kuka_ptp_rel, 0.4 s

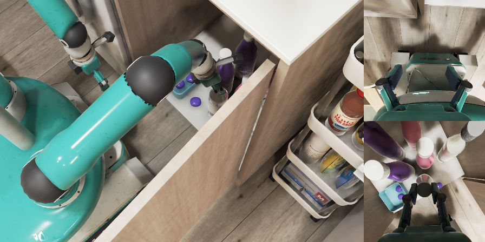R joints -1 49 98 -67 31 85, 590 -215 322, 30 -16 -94, -47 -88 0, 32. L joints -26 39 136 -53 23 78, 328 62 337, 0 0 -100, 0 -100 0, 96. Torso joints 46. Camera 158 -579 1432, 23 30 -93, 74 -68 -4

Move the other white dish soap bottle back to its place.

R: PTP_REL {A1 0.45, A2 -2.50, A3 0.71, A4 2.40, A5 0.49, A6 -3.27}
R: GRIP(15.1)
L: PTP_REL {A1 -0.02, A2 -0.01, A3 0.03, A4 -0.06, A5 -0.01, A6 0.08}
